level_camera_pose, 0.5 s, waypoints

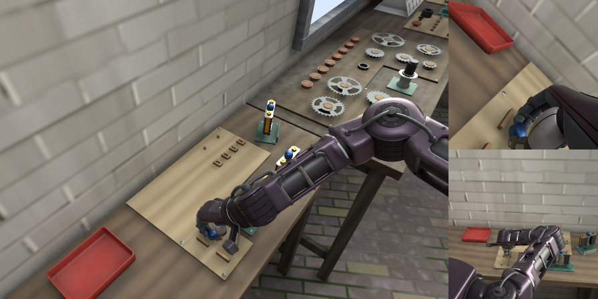R -24 637 372, 0 100 0, -83 0 56, 15, tips 13 24 104, 20 51 105, 5 52 105, -8 34 49, -18 34 45. Base. Camera 1536, 0 70 71, 100 -1 0
R494659343500600500417500556015t500500500i500500500m500500500r500500500l500500500 B500500500

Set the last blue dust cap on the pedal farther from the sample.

R509636355500600500419500559000t500511497i499495498m500494498r499502498l500501498
